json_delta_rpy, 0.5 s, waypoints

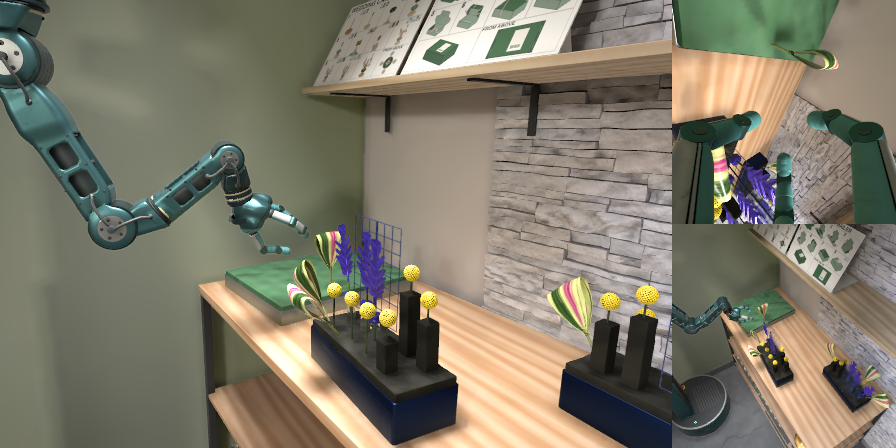R 589 -108 234, 82 -9 -56, 55 -16 82, 59, tips 0 -38 152, 32 19 152, -33 19 152. Base. Camera 111 -1055 489, 52 83 -21, 85 -53 1

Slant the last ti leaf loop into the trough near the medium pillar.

{"arm": {"position": {"x": 47.8, "y": 46.9, "z": -1.3}, "rotation": {"roll": -21.2, "pitch": 11.9, "yaw": 21.3}, "thumb": {"thumb_x": 0.0, "thumb_y": 0.2, "thumb_z": 0.0}, "index": {"index_x": 0.5, "index_y": 0.0, "index_z": 0.1}, "middle": {"middle_x": 0.2, "middle_y": 0.2, "middle_z": 0.1}}, "base": {"forward": 0.2, "left": 0.0, "turn_left": 0.0}}
